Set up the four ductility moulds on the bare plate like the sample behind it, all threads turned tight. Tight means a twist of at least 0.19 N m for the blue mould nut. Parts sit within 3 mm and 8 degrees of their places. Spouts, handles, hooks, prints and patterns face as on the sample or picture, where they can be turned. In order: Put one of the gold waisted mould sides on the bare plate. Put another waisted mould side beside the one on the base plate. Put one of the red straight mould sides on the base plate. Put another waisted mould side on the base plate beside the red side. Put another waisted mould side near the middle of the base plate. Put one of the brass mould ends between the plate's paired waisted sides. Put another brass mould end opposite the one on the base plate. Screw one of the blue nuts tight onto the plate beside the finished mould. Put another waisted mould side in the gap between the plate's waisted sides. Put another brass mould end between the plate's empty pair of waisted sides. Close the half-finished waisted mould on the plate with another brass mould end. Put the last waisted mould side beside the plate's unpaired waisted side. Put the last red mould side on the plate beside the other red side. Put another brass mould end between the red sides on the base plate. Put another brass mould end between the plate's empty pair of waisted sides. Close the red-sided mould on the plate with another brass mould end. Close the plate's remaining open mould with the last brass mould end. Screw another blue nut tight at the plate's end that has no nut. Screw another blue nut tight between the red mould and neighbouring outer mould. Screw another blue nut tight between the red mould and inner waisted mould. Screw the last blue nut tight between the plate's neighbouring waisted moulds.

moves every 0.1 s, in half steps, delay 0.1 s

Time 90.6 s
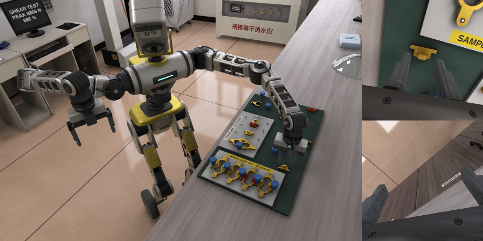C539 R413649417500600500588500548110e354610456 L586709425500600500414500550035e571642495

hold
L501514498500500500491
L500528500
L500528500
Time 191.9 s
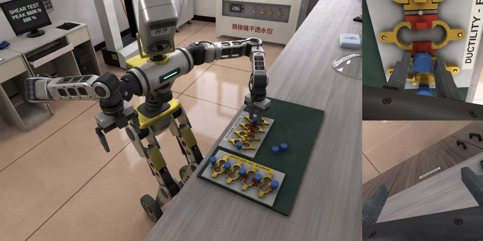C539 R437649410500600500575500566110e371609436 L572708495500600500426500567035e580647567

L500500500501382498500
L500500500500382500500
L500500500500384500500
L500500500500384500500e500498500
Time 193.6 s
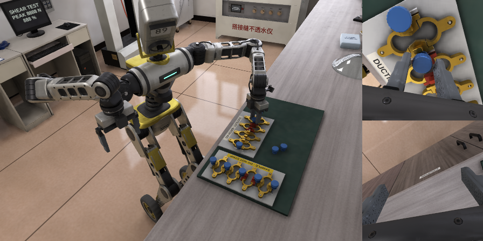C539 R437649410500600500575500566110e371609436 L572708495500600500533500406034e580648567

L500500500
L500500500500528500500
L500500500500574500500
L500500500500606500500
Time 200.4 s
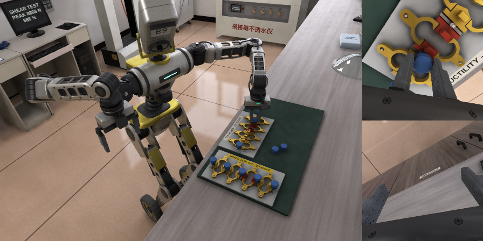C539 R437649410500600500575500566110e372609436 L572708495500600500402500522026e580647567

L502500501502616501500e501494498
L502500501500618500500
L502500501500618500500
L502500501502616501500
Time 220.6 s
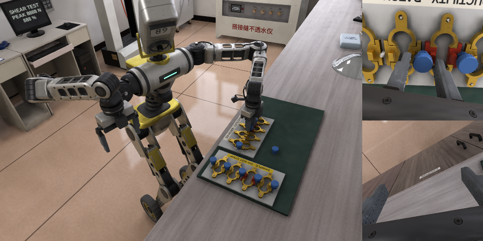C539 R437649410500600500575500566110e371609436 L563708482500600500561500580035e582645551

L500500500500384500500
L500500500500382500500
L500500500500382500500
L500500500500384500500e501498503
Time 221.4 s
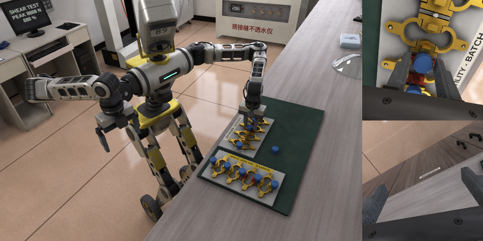C539 R437649410500600500575500566110e372609436 L563708482500600500409500542035e582646551

L500500500500382500500e500500500
L500500500500384500500
L500500500500384500500
L499500502500384500500
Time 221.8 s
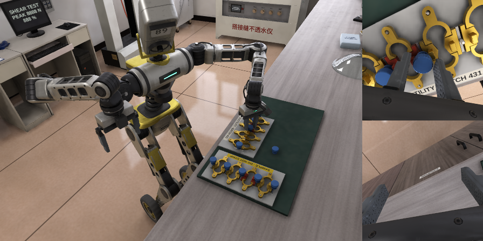C539 R437649410500600500575500566110e372609436 L563708482500600500410500456035e582647551

L500500500501384498500
L500500500501382498500e500500500
L500502500500382500500
L500500500500392500500
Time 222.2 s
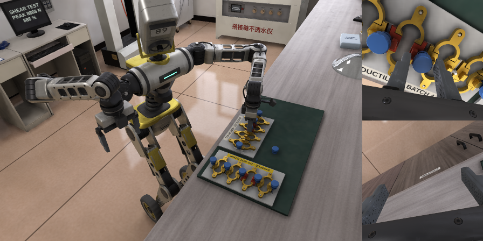C539 R437649410500600500576500566110e371609436 L563708482500600500479500402035e582648551

L500500500500434500500
L500500500500478500500
hold
L500500500500500500500
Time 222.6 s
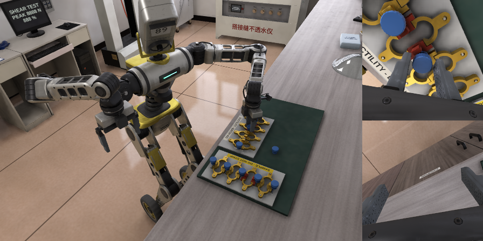C539 R437649410500600500575500566110e371609436 L563708482500600500519500402035e581649552

hold
L500500500500500500465
hold
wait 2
L500500500500508500500
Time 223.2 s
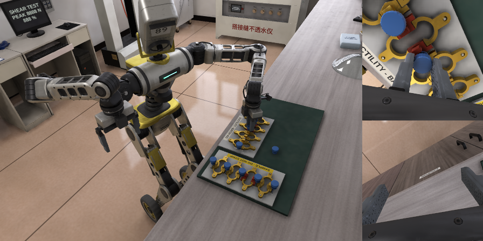C539 R437649410500600500575500566110e371609436 L563708482500600500519500402026e582649552

L500500500500550500500
L500500500500594500500e501490498
L500500500500612500500
L500500500500616500500
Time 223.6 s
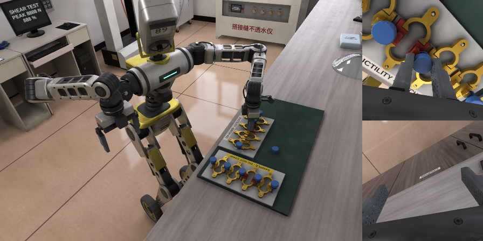C539 R437649410500600500576500566110e371609436 L563708482500600500482500402026e582648551

L500500500500618500500
L500500500500618500500
L500500500500616500500
L500500500500616500500e500492496
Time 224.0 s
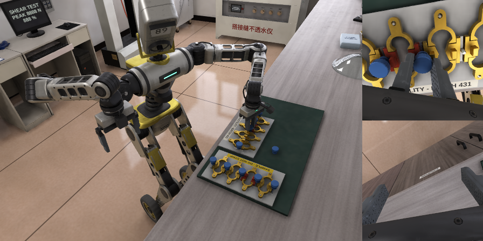C539 R437649410500600500575500566110e371609436 L563708482500600500412500452026e582647551

L500500500500616500500
L502500501500616500500
L502500501500616500500
L502500501500616500500
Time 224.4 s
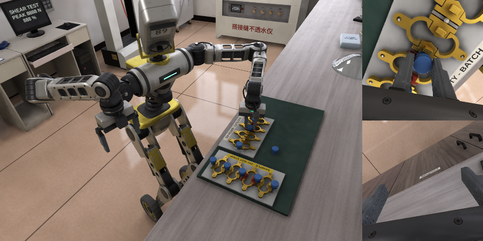C539 R437649410500600500575500566110e372609436 L563708482500600500408500538026e582646551

L502500501500618500500e500494500
L502500501500618500500
L502500501501616498500
L502500501501616498500
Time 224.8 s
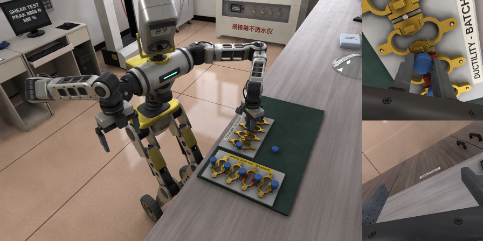C539 R437649410500600500576500566110e371609436 L563708482500600500472500596026e582646551

L503500499500616500500e500492496
L503500499500616500500
L503500499500616500500
L503500499500618500500
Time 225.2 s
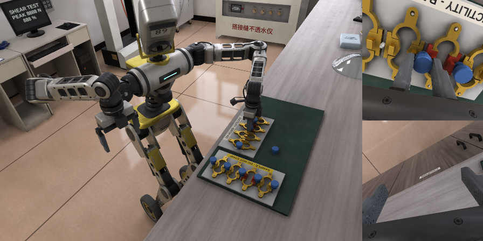C539 R437649410500600500575500566110e372609436 L563708482500600500557500582026e582645551

L503500499500618500500
L501500498498608499500e500494500
L501500498498566499500
L501500498500524500500
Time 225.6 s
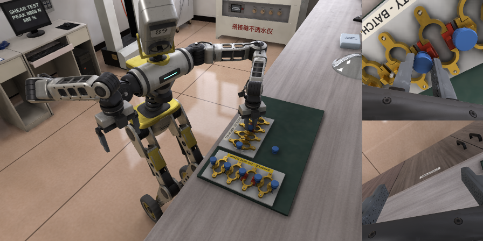C539 R437649410500600500575500566110e372609436 L563708482500600500600500509026e582644551

hold
hold
L501500498500484500510
L501500498500462500509
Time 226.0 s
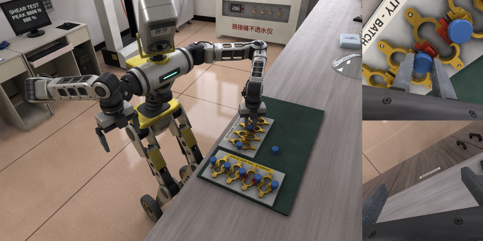C539 R437649410500600500575500566110e371609436 L563708482500600500600500499026e582644551

L500500500500428500500
L500500500500398500500
L499500502500386500500
L500500500500384500500e500500500
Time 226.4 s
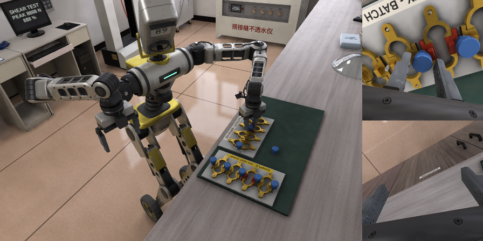C539 R437649410500600500575500566110e371609436 L563708482500600500588500548035e582645551

L500500500500384500500
L500500500500384500500
L500500500501384498500
L500500500501384498500e500498496
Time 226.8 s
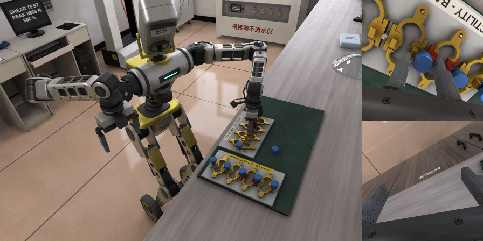C539 R437649410500600500575500566110e372609436 L563708482500600500518500598035e582646551

L500500500500382500500
L500500500498382499500
L499500502500384500500
L499500502500384500500
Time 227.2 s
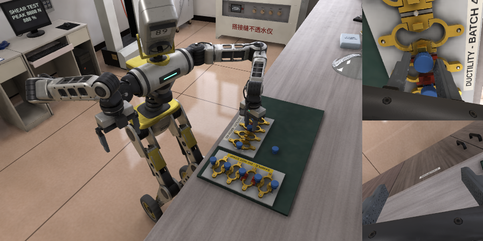C539 R437649410500600500575500566110e372609436 L563708482500600500434500575035e582646551

L500500500500384500500e499498497
L500500500500384500500
L498500499498382499500
L500502500500382500500
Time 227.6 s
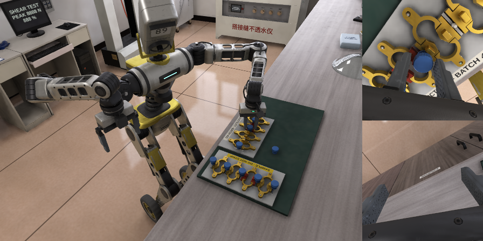C539 R437649410500600500576500566110e372609436 L563708482500600500400500496035e582646551

L500500500500384500500
L500500500500384500500e500498500
L500500500500384500500
L501500498500392500500
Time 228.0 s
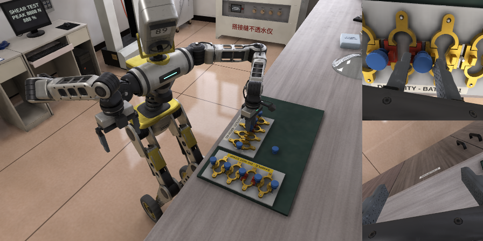C539 R437649410500600500575500566110e372609436 L563708482500600500440500420035e582647552

L500500500500432500500
hold
hold
hold
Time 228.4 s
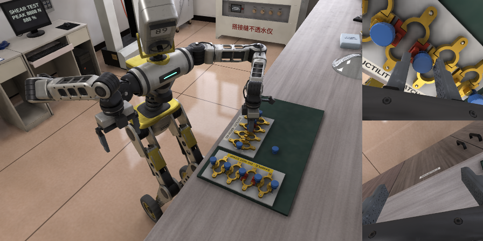C539 R437649410500600500575500566110e371609436 L563708482500600500489500401035e582648552

L500500500500500500465
hold
hold
hold
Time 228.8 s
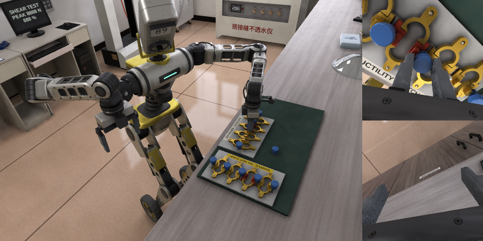C539 R437649410500600500575500566110e371609436 L563708482500600500489500401026e582648552

L500500500500526500500
L500500500500574500500
L500500500500606500500
L500500500500616500500e501492498
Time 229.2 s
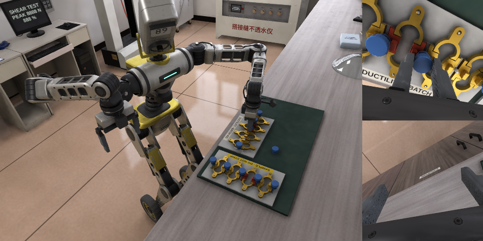C539 R437649410500600500575500566110e371609436 L563708482500600500453500412026e582648552

L500500500500616500500
L500500500500616500500
L500500500500616500500
L500500500500616500500
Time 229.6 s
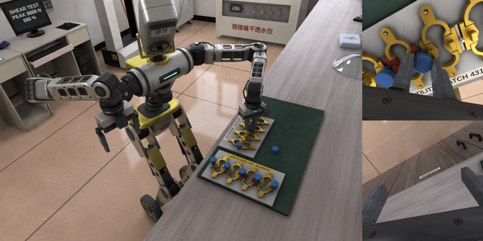C539 R437649410500600500575500566110e372609436 L563708482500600500402500480026e582647551

L500500500500618500500e501490498
L500500500500618500500
L502500501500616500500
L502500501500616500500
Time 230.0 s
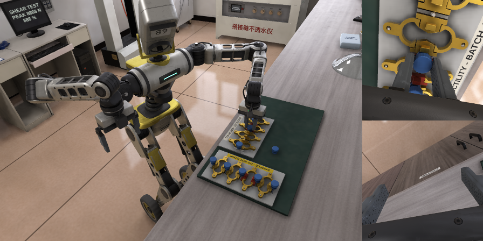C539 R437649410500600500575500566110e372609436 L563708482500600500423500564026e582646551

L502500501500616500500
L502500501500616500500
L502500501500618500500e500492500
L500500500500618500500
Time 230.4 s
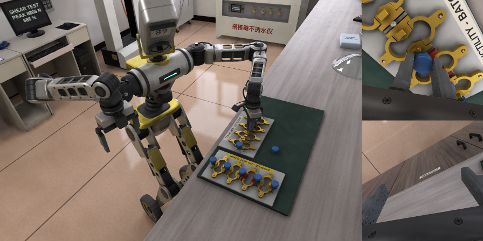C539 R437649410500600500575500566110e372609436 L563708482500600500502500600026e582646551

L500500500500616500500
L500500500500616500500
L500500500500616500500
L500500500500616500500e500492496
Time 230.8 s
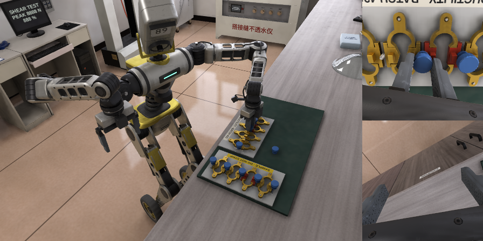C539 R437649410500600500575500566110e371609436 L563708482500600500579500561026e582645551

L500500500500590500500
L500500500500544500500
hold
hold
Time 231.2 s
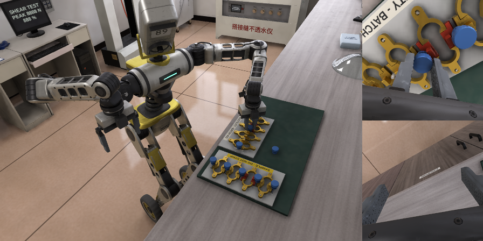C539 R437649410500600500575500566110e372609436 L563708482500600500599500513026e582644551

L500500500500484500510
L500500500500462500509
L500500500500430500500
L500500500500400500500
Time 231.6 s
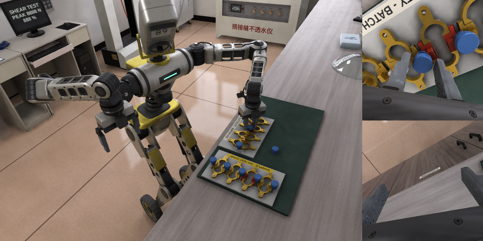C539 R437649410500600500575500566110e372609436 L563708482500600500594500533035e582644551

L501500498500386500500
L501500498500384500500
L500500500500384500500e500498500
L500500500500382500500
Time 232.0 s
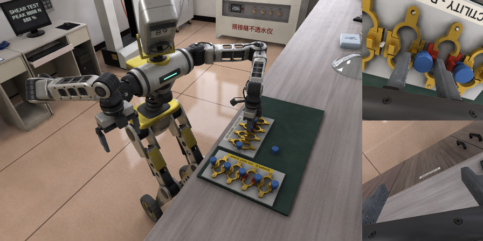C539 R437649410500600500575500566110e372609436 L563708482500600500537500593035e582646551

L500500500500382500500
L500502500500384500500
L500500500500384500500
L499500502500384500500e500496500
